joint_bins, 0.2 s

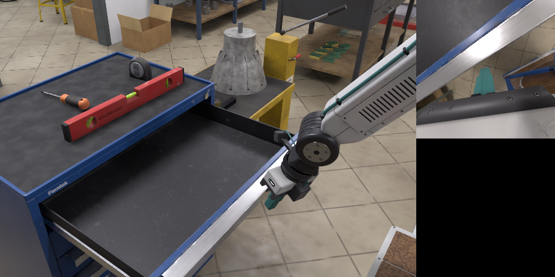R joints 81 7 136 -12 16 -140, 294 -491 916, 0 -36 -93, -94 32 -12, 0. Camera 908 -206 1535, -66 -50 -56, -60 80 0

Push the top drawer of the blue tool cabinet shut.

129 134 121 129 128 124 2
